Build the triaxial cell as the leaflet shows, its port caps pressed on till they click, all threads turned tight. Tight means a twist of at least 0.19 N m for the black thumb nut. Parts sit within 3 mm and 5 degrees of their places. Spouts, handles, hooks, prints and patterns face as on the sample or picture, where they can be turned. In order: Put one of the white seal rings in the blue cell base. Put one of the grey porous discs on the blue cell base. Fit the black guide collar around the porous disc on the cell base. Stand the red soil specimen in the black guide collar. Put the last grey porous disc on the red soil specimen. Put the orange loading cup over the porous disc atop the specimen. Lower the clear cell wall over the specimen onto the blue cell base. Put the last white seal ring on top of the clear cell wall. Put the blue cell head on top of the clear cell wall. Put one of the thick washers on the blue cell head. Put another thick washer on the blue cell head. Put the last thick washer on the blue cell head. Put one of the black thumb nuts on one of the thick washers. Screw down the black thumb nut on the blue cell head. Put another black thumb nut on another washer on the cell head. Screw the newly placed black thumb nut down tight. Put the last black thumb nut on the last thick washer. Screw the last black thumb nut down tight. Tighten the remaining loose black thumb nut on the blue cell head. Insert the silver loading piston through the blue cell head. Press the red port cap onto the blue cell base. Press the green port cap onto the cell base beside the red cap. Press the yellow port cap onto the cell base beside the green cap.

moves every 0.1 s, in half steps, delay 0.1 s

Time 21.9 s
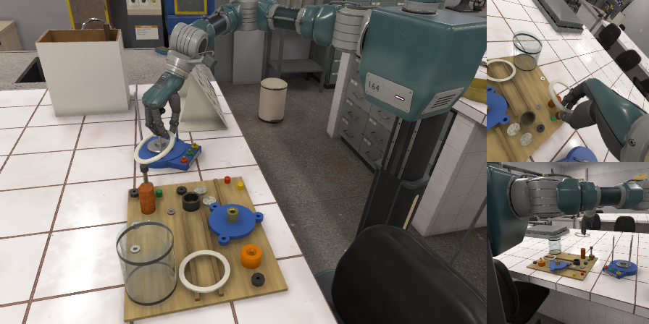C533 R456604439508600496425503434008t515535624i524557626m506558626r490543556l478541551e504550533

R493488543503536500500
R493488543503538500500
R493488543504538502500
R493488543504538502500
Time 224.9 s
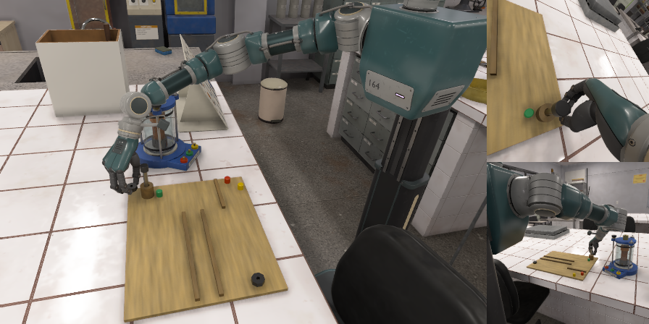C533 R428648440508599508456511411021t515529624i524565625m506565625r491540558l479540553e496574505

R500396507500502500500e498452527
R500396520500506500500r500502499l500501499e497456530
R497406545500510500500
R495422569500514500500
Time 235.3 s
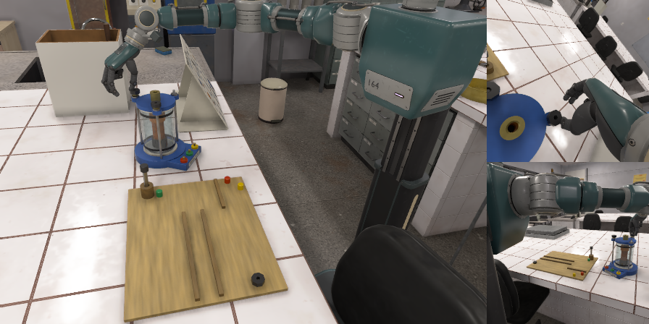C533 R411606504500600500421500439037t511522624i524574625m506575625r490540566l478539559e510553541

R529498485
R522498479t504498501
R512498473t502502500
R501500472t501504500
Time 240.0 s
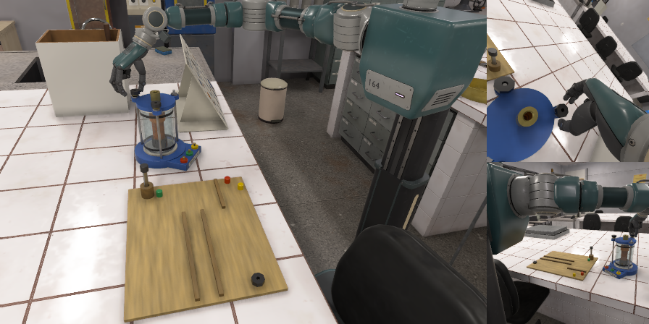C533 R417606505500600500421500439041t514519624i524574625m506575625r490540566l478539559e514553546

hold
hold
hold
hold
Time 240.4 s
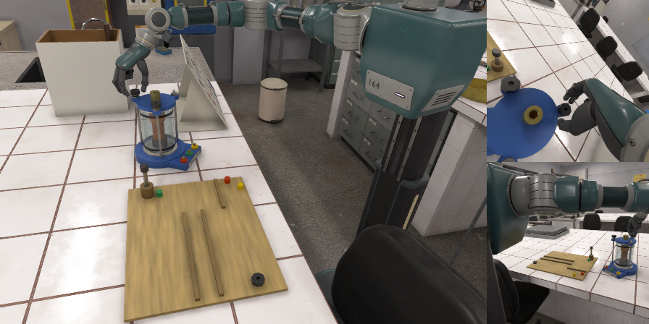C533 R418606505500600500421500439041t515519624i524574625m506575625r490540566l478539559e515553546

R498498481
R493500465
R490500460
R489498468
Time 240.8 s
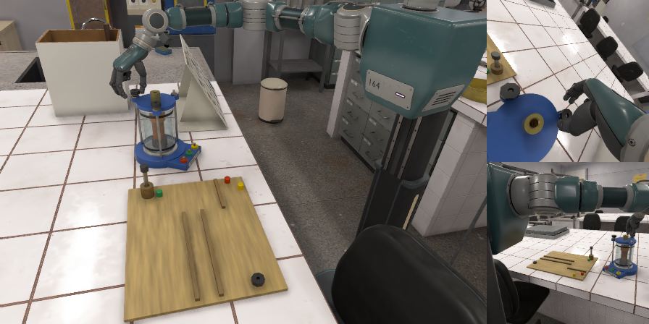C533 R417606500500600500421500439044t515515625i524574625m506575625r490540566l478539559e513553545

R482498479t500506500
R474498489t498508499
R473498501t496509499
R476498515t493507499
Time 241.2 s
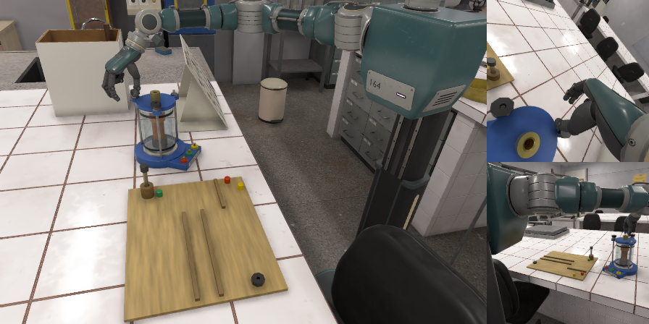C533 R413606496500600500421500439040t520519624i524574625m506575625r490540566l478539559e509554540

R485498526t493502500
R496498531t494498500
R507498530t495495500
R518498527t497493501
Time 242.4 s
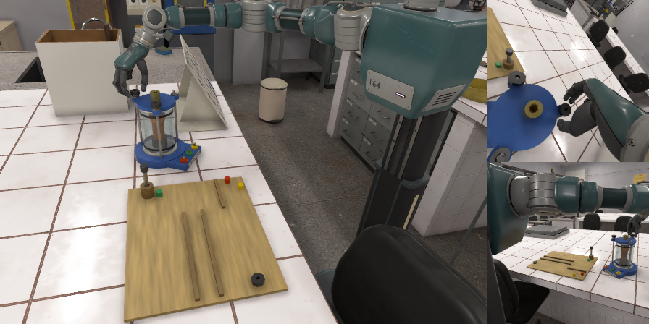C533 R418606505500600500434500425042t515517624i524574625m506575625r490540566l478539559e513554544

R503496498500436500500
R506496498500452500500t500501500
R507496500500474500500
hold
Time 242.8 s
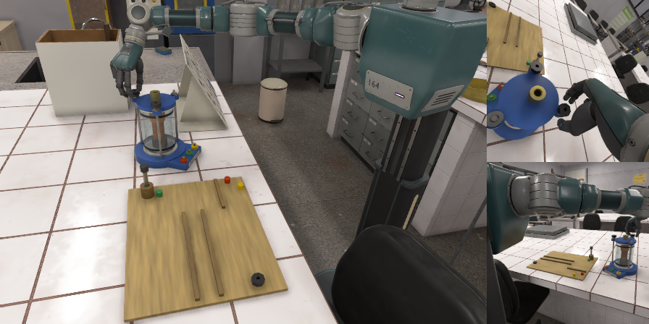C533 R418606504500600500470500405041t515519624i524574625m506575625r490540566l478539559e505556534

hold
Rt500502500i500498500m500497500
Rt500505500i500496500m500495500
R503498498m500495500
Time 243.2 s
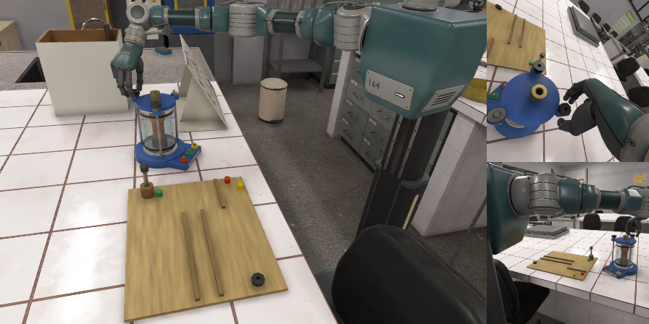C533 R418606504501600500471500404038t515520624i524573625m506573625r490540566l478539559e504556532

Rt500504500i500496500m500495500
Rt500504500i500496500m500495500
Rt500504500i500496500m500495500
Rt500501500i500496500m500495500
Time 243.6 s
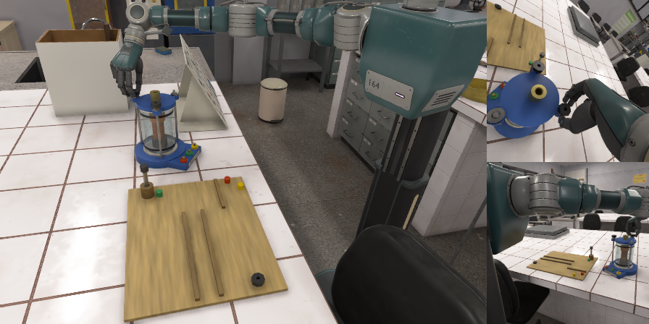C533 R418606504501600500471500404028t515524624i524568625m506567625r490540566l478539559e504556532

Rt500499500i500496500m500495500
Ri500496500m500499500
Rt501508499i499499500m500497499
Rt502521494i499495498m500493496r500500498l501500498
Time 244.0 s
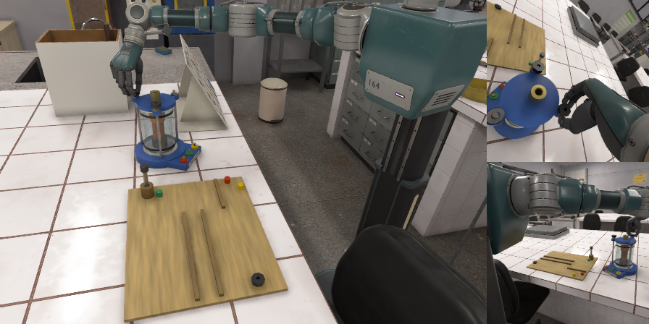C533 R418606504501600500471500404025t515523625i524564625m506564626r490540566l478539559e503556532

Rt503529490i498490496m500488494r500500497
Rt502522493i499491497m500490496l501501497
Rt501521494i499490497m499489496r500500497
Rr500500497l501500498
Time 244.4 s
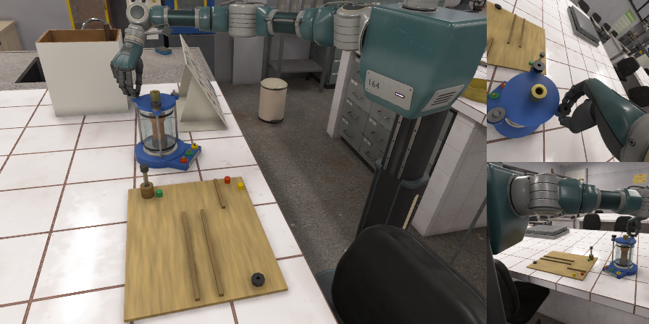C533 R418606505501600500471500404022t516527624i524565625m507564625r490540563l479540557e504556532

Rr500500497l500500498
hold
Rr500500497l500500498
hold
Rr500501497l500501498
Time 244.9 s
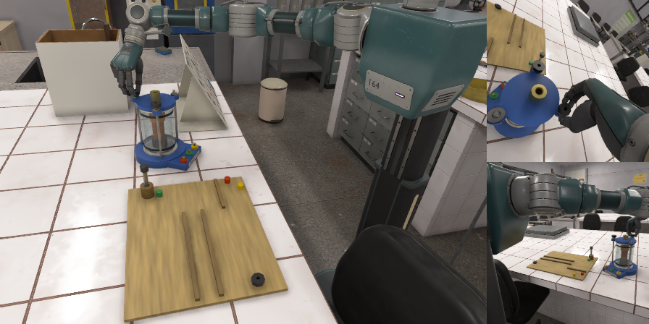C533 R418606505501600500471500404021t516527624i524564625m506563625r491540559l479540554e504556532

R505498496
hold
Rt501523492m500489495r499501499l500501499
Rt500522493m500490496
Rt501523492m500489495r499501499l500501499
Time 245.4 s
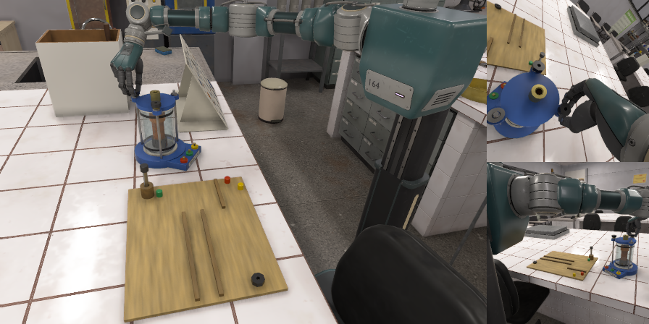C533 R418606504501600500471500404021t516527624i524564625m506563625r490541557l478541552e504556532

R505498496501506502500t501528490i498488496m500487494r500502499
R505498496501518502500t502531489i498487496m500485494
R506498498500532500500t503531488
R504498499500546500500
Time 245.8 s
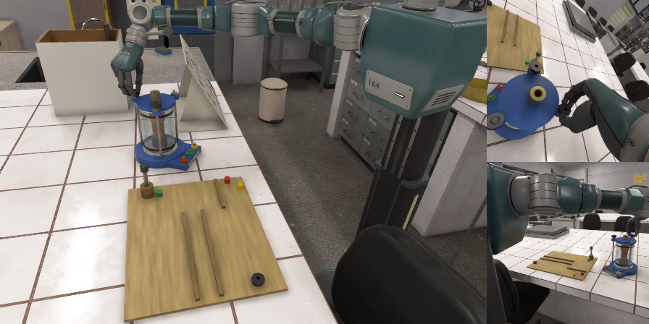C533 R418606504500600500462500407021t514527624i524563625m507563625r490543556l478542551e505556535

R503498498500554500500
R505498496498556501500
R505500496498556501500e526484531
R505500496500556500500
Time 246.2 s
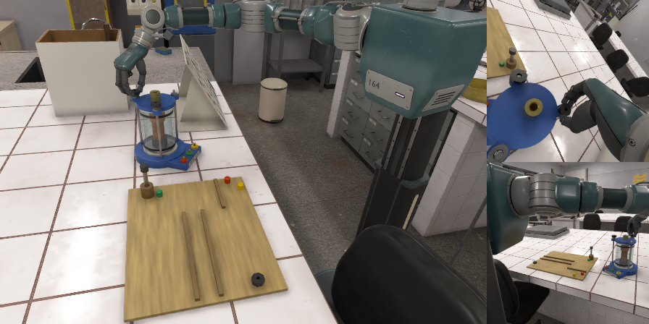C533 R418606505500600500429500429021t513527624i525563625m507563626r490543556l478542551e512554544

R505498496500556500500
R505500496500556500500t507530489i497488496m498484493
R503500498500556500500
R503500498502558499500
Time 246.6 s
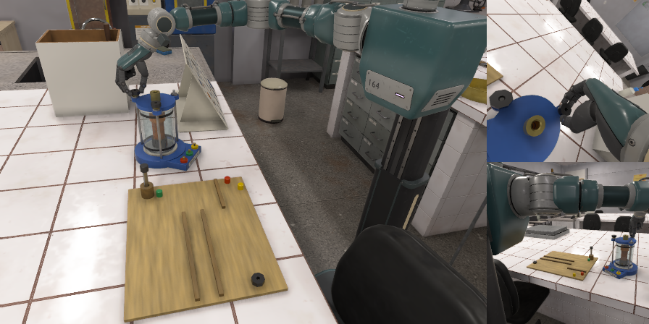C533 R418606505500600499407500464021t513528624i524563625m506563626r490543556l478542551e516552548

R502500496502558499500
R504500495501556502500
R504498495501556502500
R502498496502556499500
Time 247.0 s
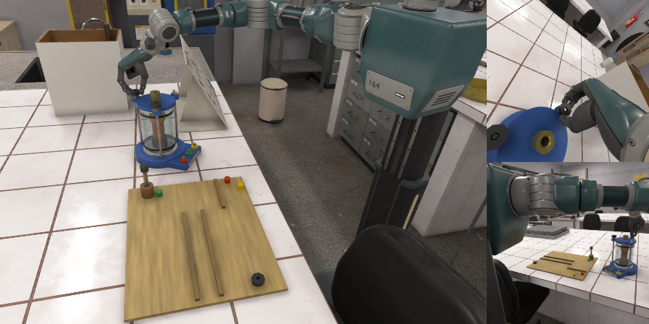C533 R418606505499600500400499506020t514528624i524563625m505563625r490543556l478542551e516552547

R502498496502558499500
R502498496500558500500
R502498496500556500500
R502498496502556499500e467502460
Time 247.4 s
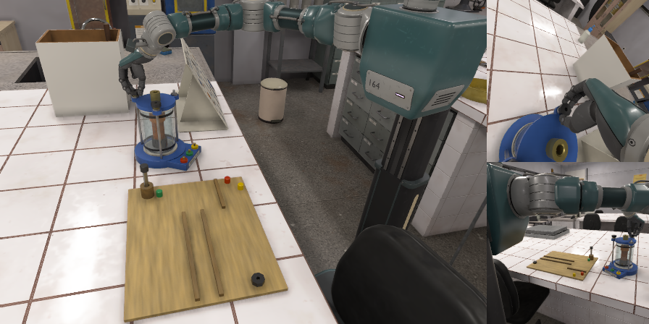C533 R418606505500600499412500547020t514527624i524563625m505563625r490543556l478542551e511553542

R502498496502556499500
R502498496500558500500
R502498496500558500500
R500496497502556499500
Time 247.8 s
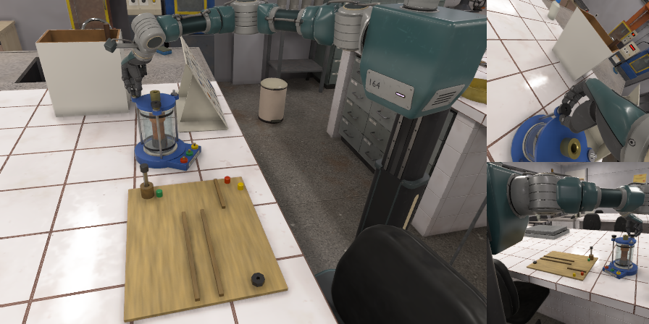C533 R419606505500600499439501579020t514528624i524563625m505563625r490543556l478542551e505554534

R499496496502556499500e467498443
R500496497501558502500
R500496497501558502500
R500496497500556500500
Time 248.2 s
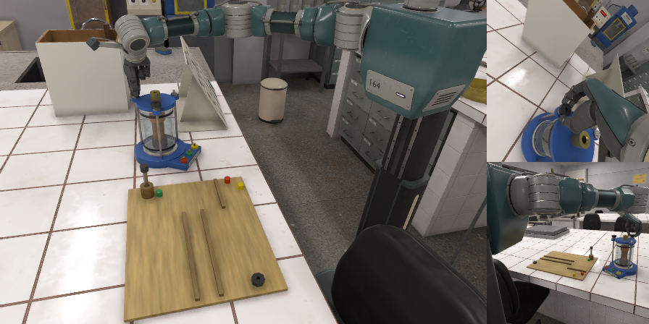C533 R419606504499600500476500597020t513528624i524563625m505563626r490543556l478542551e498554523

R500496497500550500500
R500496497500540500500
R502496496500526500500t510530488i498487495m501484492
hold
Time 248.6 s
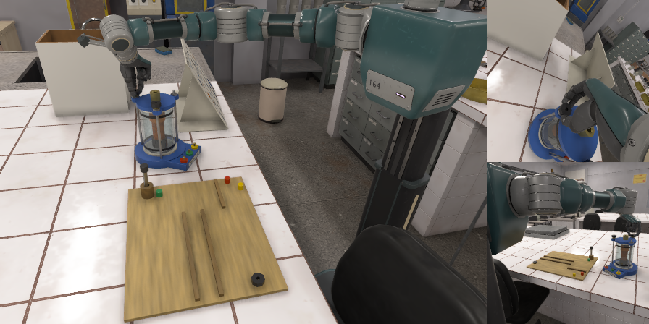C533 R419606504500600500509500600020t511529624i524563625m505564626r490543556l478542551e494555512

hold
hold
R503498500
hold
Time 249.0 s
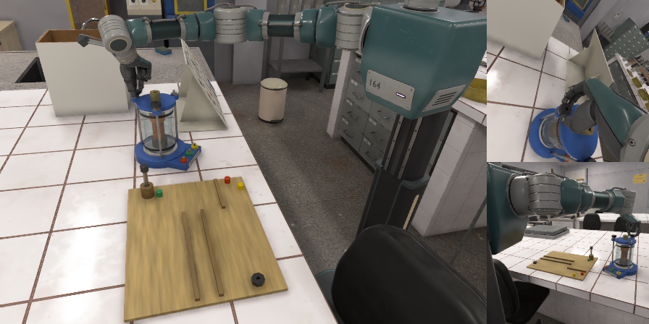C533 R419606504500600500512500599020t513529624i524564625m506564626r490543556l478542551e493555511

hold
R502498499t509529489i497486495m499483492
Rt506518495i498491498m500489496
Rt501503500i500499500m500498500
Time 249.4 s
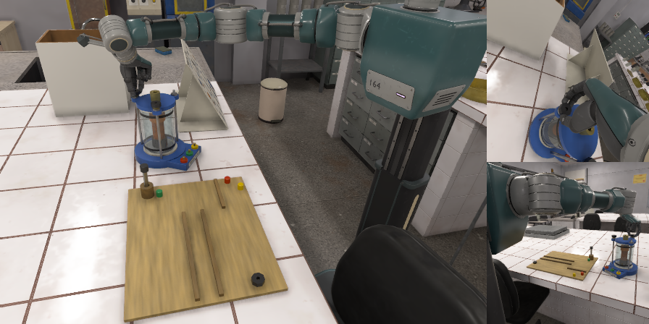C533 R419607504500600500512500599020t514529624i524564625m506564625r490543556l478542551e494555511

Rt500499500i500501500m501501500
Rt500499500i500501500m500501500
Rt500499499i500502499m500502499
Rt500498500i500503500m500502500
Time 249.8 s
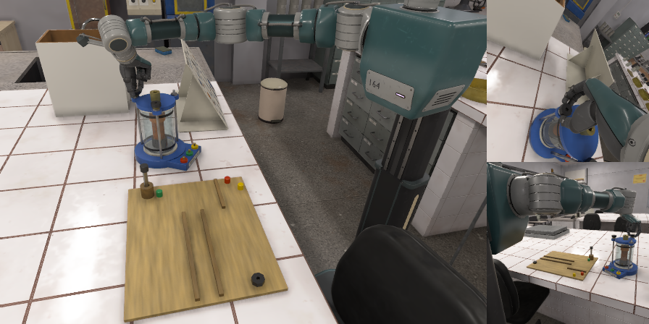C533 R418607504500600500512500599025t513526624i524565625m506567626r490543556l478542551e494555511

Rt501493500i500508500m500507499r500498502l500499502
Rt502493500m500509499r500499504
Rt502495500i500506500m500506499r500497505l501498506
Rm500502500r500499506l500499503
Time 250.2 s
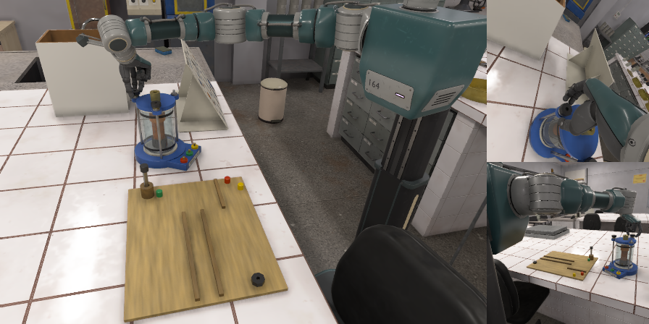C533 R418607504500600500512500599038t514520624i524572625m506574625r490541558l478541553e493555511

Rl501497504
Rr500500504l501499503
hold
Rr500500502
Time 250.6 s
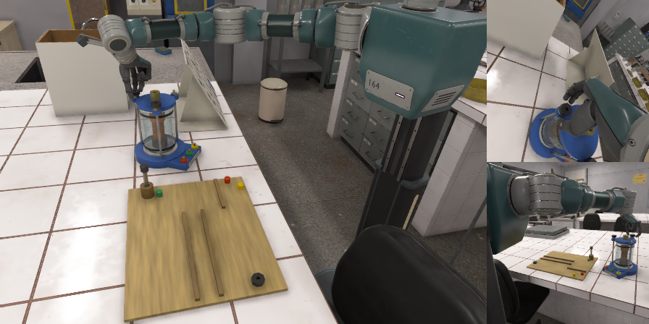C533 R418607504500600500512500599041t515519624i524574625m506575625r490540564l479539558e494555511

R504498499500494500500l500500501
R503496498500476500500l500500501
R502496499500454500500
R503496500500430500500
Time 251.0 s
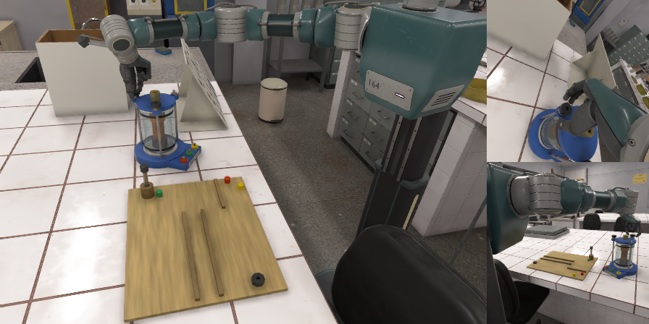C533 R418606504500600500499500600041t515519624i524574625m506575625r490540566l479539559e494555514

R506498501500414500500
R506500501499410498500
R504500499499410498500e545490573
R502498496500408500500
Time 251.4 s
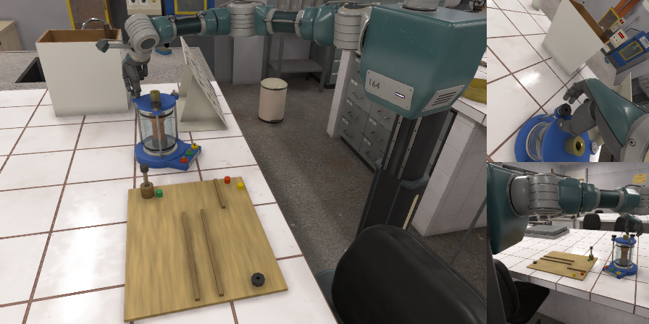C533 R418606505501600500440500580041t515519624i524574625m506575625r490540566l479539559e502555530

R503498498498408501500
R504498499497410500500
R504498499497410500500
R502498499498414501500
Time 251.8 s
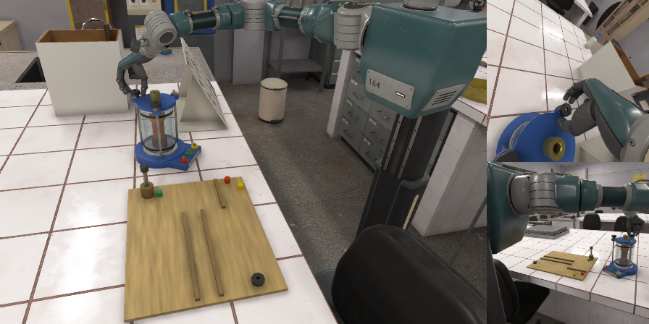C533 R419606504501600500403501524041t515519624i524574625m506575625r490540566l479539559e512553543

R500498500498418501500
R502498499497420500500
R502498499497422500500
R503498500500422500500
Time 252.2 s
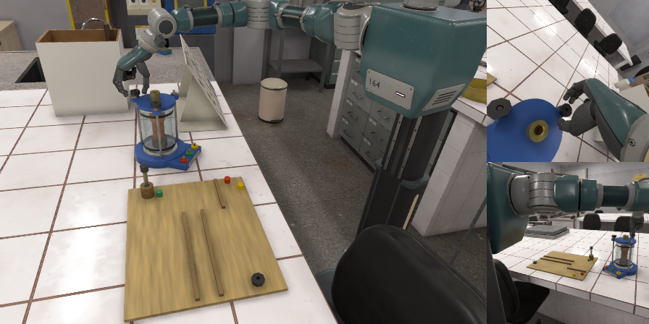C533 R418606504501600500407501463041t515519624i524574625m506575625r490540566l479539559e516552548

R503498500500422500500
R503496498498426501500e464510462
R505496496498438501500
R504496499501458502500
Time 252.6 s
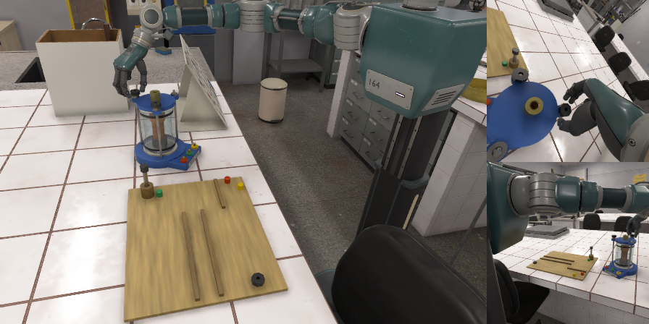C533 R418606504500600500440500420041t515519624i524574625m506575625r490540566l479539559e512554543

R506498501501480502500
hold
hold
Rt500502500i499499500m500498500
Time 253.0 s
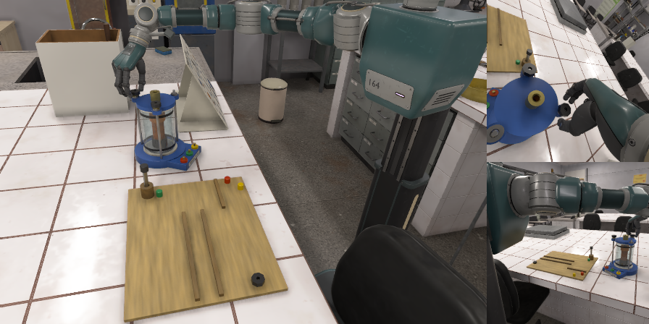C533 R418606504500600500452500412041t515519624i524574625m506575625r490540566l479539559e509555539

R504498499t500505500i499496500m500495500
hold
R504498499t500504500i500496500m500495500
Rt500503500i500496500m500495500
Rt500503500m500495500
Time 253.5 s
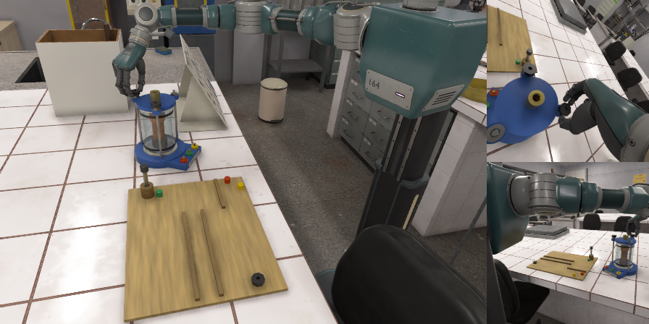C533 R418606505500600500452500412031t515524624i523570625m506570625r490540566l479539559e509555540

Rt500503500i500496500m500495500
Rt500503500i500496500m500495500
Rt500499500m500495500
Rt501500500i500501500m500499500
Rt501511498i500497499m500496498r500500499l500500499
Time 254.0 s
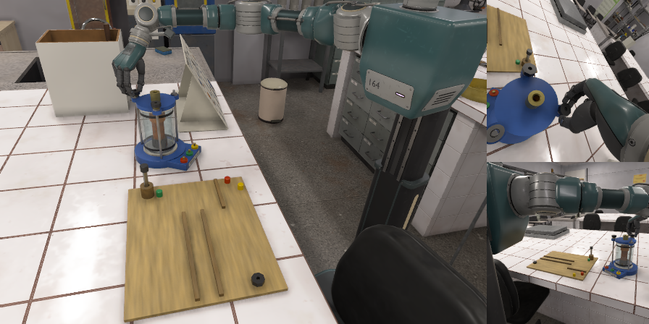C533 R418606504500600500452500412024t515525624i523565625m506563626r490540566l479539559e509555539

Rt502524493i499491497m500491495r500500497l500500498
Rt503532488i498486495m499486493l501500497
Rt503529489r500500497
Ri498485495m499485493r500500497l501501497
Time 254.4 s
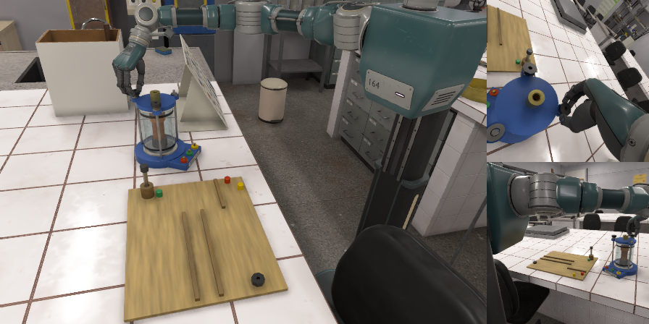C533 R418606505500600500452500412020t515529624i523565625m506563625r490540563l479539557e509555540

Rt504528489m500485494r500500497
Rr500500497l500500498
R503496498500502500500r500500497l500500498
R505498496500510500500
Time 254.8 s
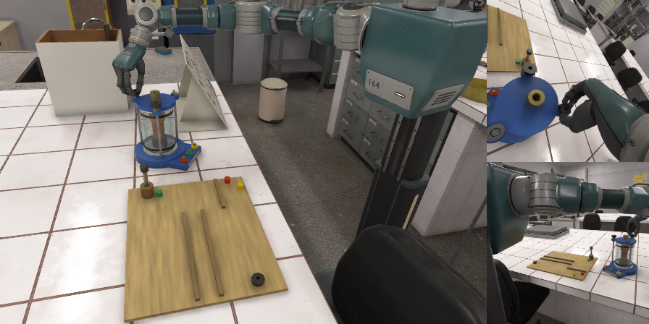C533 R418606505500600500452500412020t515529624i524564625m506563625r491540560l479540554e509555540

R506498498500522500500
R504498499500538500500t504529489i498486496r499501498l500501498
R504498499500550500500
R506498498500556500500
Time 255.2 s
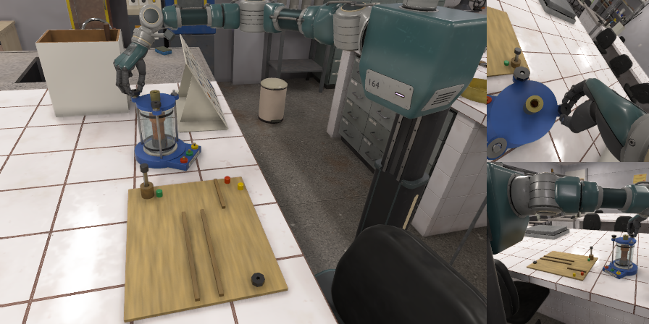C533 R418606505500600500434500425020t514529624i524564625m506563625r490541557l479540552e512554543

R503498498500558500500r500502499l500501499
R503498498500558500500
R503498498501556502500
R503498498501556502500t507529488
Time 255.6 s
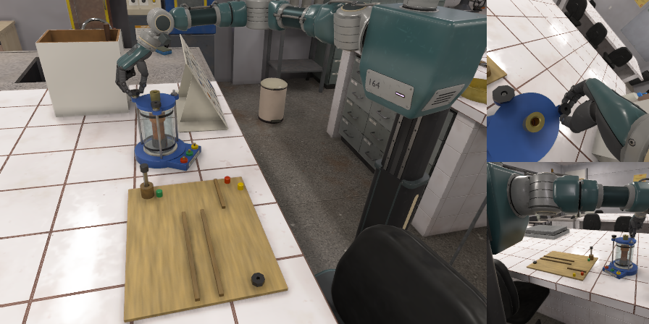C533 R418606505500600500409500458020t513529624i524564625m506563625r490542556l478541551e516552548

R503498498500558500500
R503498498500558500500
R503498498500556500500e486498488
R503498498500556500500
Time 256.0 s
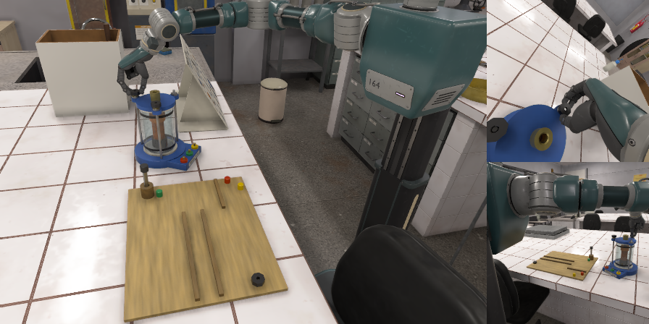C533 R419606505500600500400500499020t514529624i524564625m506563625r490542556l478542551e516552548

R503498498502558499500
R503498498502558499500
R502498499502558499500
R502498499500558500500
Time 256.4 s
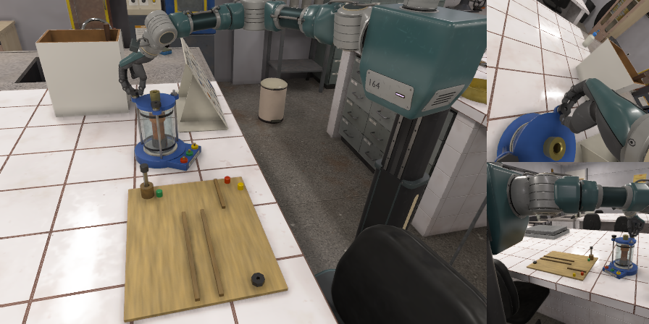C533 R419606505500600500408500540020t514528624i524564625m506563625r490542556l478542551e512552544

R502498499500558500500e467502460
R502496499502558499500
R502496499502558499500t508530489r500501500
R502496499500558500500
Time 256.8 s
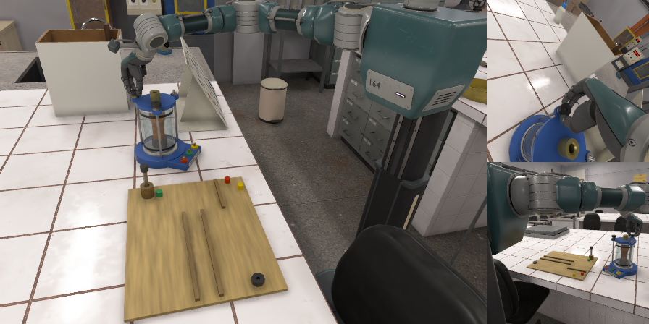C533 R419606505500600500433500574020t512528624i524563625m506563625r490542556l478542551e506553536

R502496499500558500500
R502496499502558499500t511530488
R502496499502556499500e472498443
R502496499500544500500
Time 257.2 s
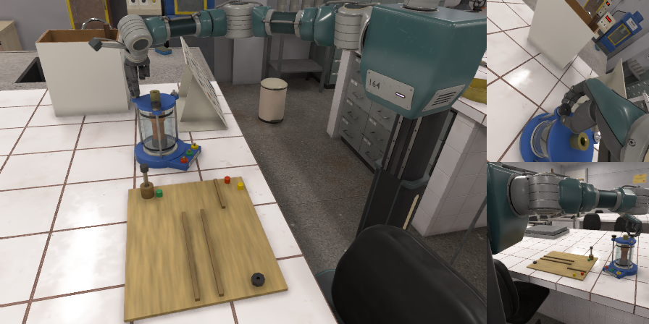C533 R419606505500600500469500595020t511528624i524563625m506563625r490543556l478542551e500555525

R502496499500530500500
R503496500500522500500t515531488m499484492
R504498499500496500500
hold
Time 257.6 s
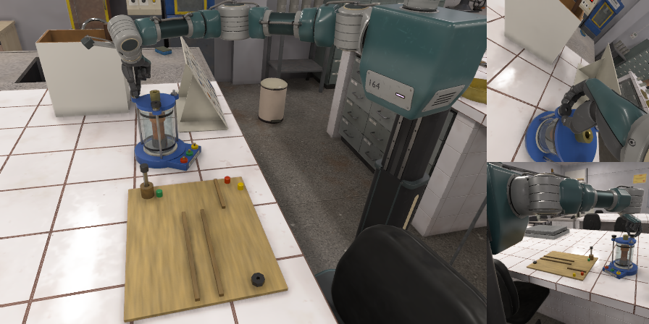C533 R418606504500600500488500599020t509528623i524562625m506564626r490543556l478542551e496554519

Rt516531488i497488495m499482492
R503498500
hold
Rt516531487m499483492
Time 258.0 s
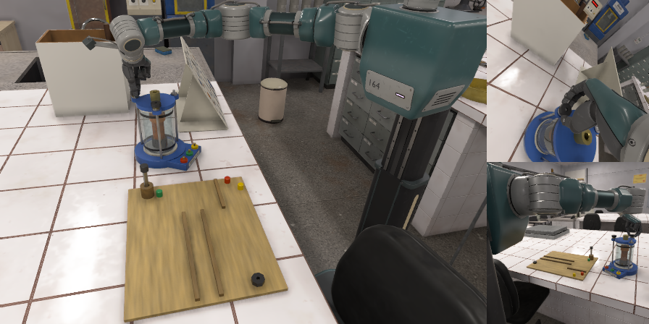C533 R419606504500600500482500598020t511528624i524563625m506564625r490543556l478542551e497554521

R503498500500508500500
R503498500500514500500
R507496500500522500500t508529489
R507496500500526500500t505528489
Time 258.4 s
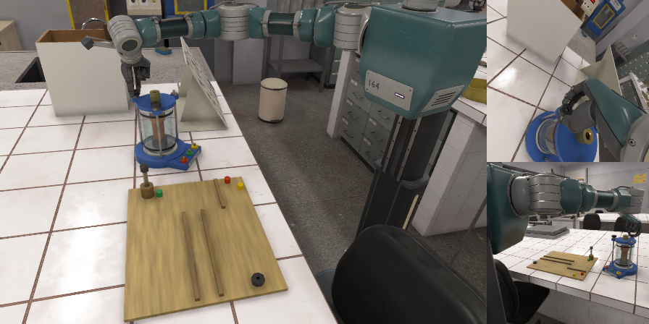C533 R418607504500600500488500599019t520529624i523562624m505564625r490543556l478542551e496555519

R507496500500528500500
R506496498500494500500
R507496500500484500500
hold
